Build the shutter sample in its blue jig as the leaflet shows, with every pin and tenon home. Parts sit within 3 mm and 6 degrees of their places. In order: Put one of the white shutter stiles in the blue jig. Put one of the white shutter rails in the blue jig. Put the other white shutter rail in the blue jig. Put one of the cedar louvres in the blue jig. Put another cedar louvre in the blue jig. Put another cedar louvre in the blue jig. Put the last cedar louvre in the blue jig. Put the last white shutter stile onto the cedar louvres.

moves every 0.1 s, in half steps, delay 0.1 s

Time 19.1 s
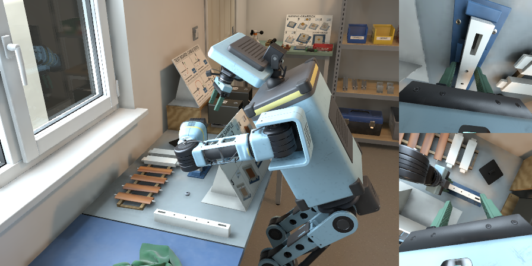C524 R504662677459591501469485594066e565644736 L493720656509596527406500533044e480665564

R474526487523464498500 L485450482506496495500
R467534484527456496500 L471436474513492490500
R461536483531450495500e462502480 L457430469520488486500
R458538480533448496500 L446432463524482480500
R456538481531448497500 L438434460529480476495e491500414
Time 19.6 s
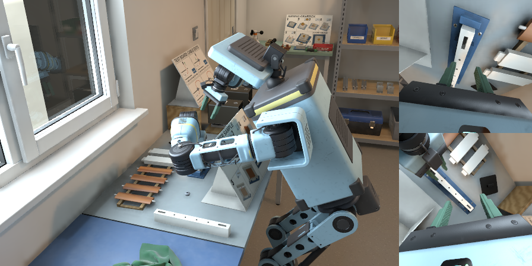C524 R494672672461591510430463561066e555646730 L482701647517588544403508522044e476662549

R456540481531446497500 L432434456530480475500
R454540481533446496500 L434434456528480474500
R451542480533448496500 L435432455527480472500
R451544480531448497500 L437432454524480471500
R451546479531446497500e471500474 L438430451524480471500
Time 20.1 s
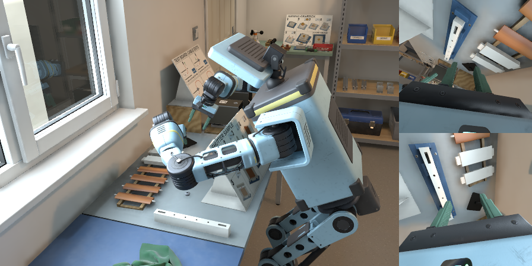C524 R482683668459589517411456512066e544648723 L465684636526570567404527509039e477663529

R451546480531446497500e470496472 L439430453522480470500
R453546480531448497500 L436430452520480471500
R453548480530448497500 L436434452518482472500
R451546479530446497500 L440442455515484475500e502486481
R453546480531446497500 L448454462511488480500
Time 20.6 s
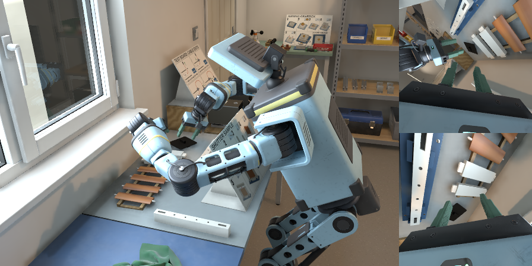C524 R468696662452585521418465455066e537649715 L448665623529549582414551500039e478662520

R457544478531446497500 L463466471506492489500
R460544479530446497500 L476482482504496494500
R461542482530446497500 L490490492
R463540486530448497500
R468534488525454497500
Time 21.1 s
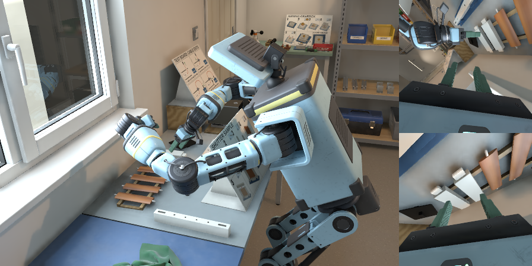C524 R457708657445581520452489413066e531650708 L442660618529545585417556498039e478660520

R474530492521462497500
R481522498515474500500
R488514499509484500500
R495508498
hold
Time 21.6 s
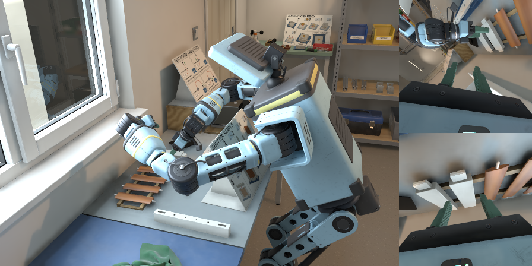C524 R452714656442580517473501404066e529650706 L442660618529545585417556498039e478660520

hold
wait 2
R496506502
R493514503
R487524506
R482534508498498501500
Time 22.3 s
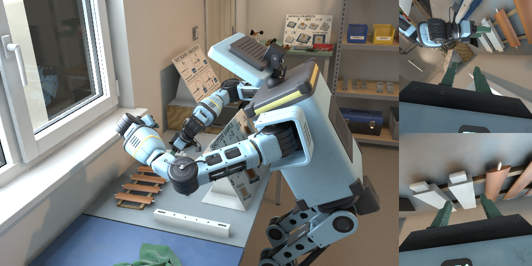C524 R450717656442580517472501404066e529652705 L442660618529545585417556498039e478660520

R477540508e496516491
R477536508
R484524503
R490516502
R495508502
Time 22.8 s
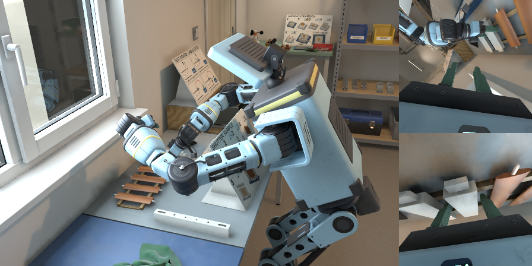C524 R446725658442580516473500404066e528656702 L442660618529545585417556498039e478660520

hold
R500500500
R500500500500500500472
hold
hold
hold
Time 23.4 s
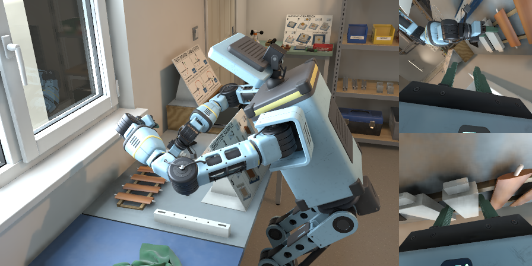C524 R445725658442580516473500404050e528656702 L442660618529545585417556498039e478660520

hold
hold
R502488499502498504500
R500472496503494507500
R498452490506486517500
R499436483509478529500
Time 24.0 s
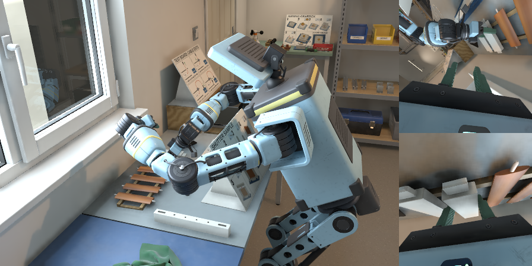C524 R445719657435575515479501402050e529654704 L442660618529545585417556498039e478660520

R502424475512470541500
R504418470515464548500
R508422464517460552500
R510428460517460552500
R515436460517460552500
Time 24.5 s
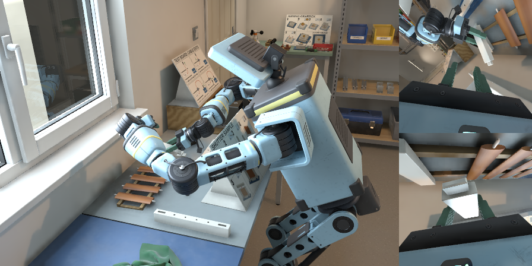C524 R447698648408539496510513401050e535652713 L442660618529545585417556498039e478660520

R519440460515462552500
R519450465513466549500e524524520
R520458471512472541500e520518515
R515472480509480529500e513512509
R510482489506488517500e506506504
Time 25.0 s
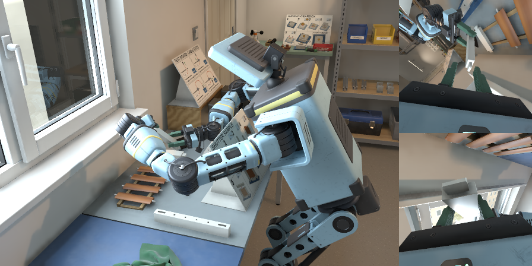C524 R452685639404503471528533410050e541657718 L442660618529545585417556498039e478660520

Re503504501
R502498499
hold
hold
L501502506
L504506514
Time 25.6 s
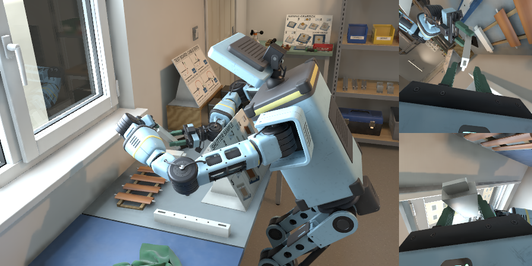C524 R453685639405500469529535411050e542657718 L442660618529545585417556498039e478660520

L507512525498498501500
L511518534
L515520544498500501500
L515524548
L514522546e496504524
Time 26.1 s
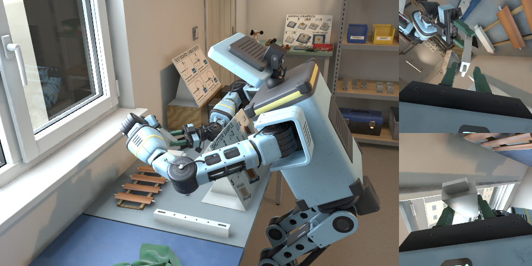C524 R453685639405500469529535411050e542657718 L445664627528546584417556497039e477663525

L513520538
L510512526
L505510515
L501504508
hold
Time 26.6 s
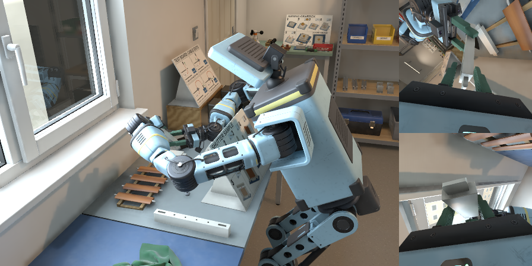C524 R453684639405500469529535411050e542657718 L447668635528546584417556497039e477664529

hold
L502500499498500501469
hold
L499500498
hold
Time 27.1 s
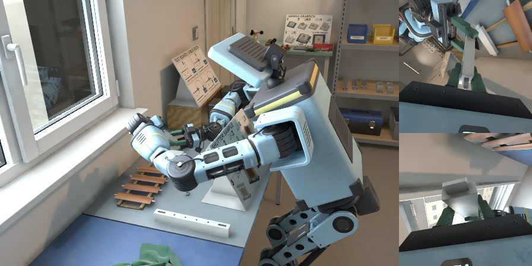C524 R453684639405500469529535411050e541657718 L447668635528547584417556496020e477663529

L499500498500500500500
L500500500
hold
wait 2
R500500500500500500531
hold
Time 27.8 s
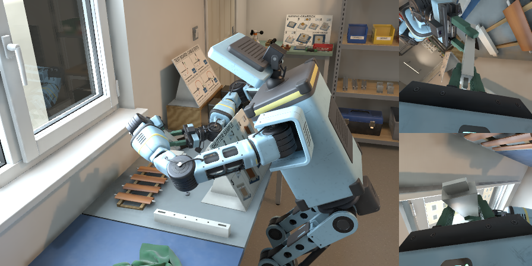C524 R453685639405500469529535411065e542657718 L447669635528547584417556496020e477663529

hold
hold
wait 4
R503498501
R510498502
R521500508498500501500
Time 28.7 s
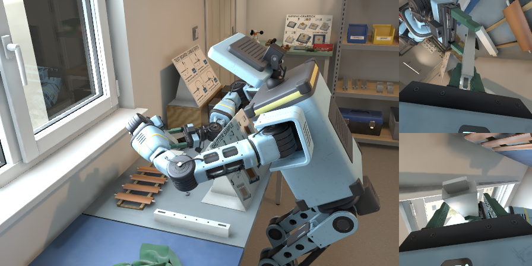C524 R453684639405500469529535411081e542657719 L447669635528547584417556496020e477663529

R534500513497498499500
R538496520493498494500
R535490528485496487500
R524488538476496476500
R511486552467496467500
